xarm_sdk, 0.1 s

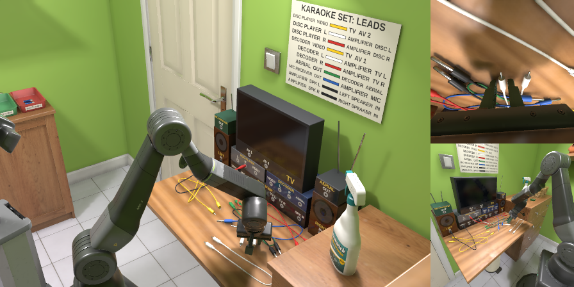R 524 -236 816, 39 23 -89, -52 86 0, 20. Base. Camera -393 -850 1822, 66 57 -49, 65 -76 -1
arm.set_servo_cartesian([523.9, -235.7, 816.1, 179.9, 27.0, -149.0])
arm.set_gripper_position(152)
base.move(0.0, 0.0, 0.0)

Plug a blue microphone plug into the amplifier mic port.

arm.set_servo_cartesian([523.4, -234.9, 816.3, 179.8, 27.0, -149.1])
arm.set_gripper_position(0)
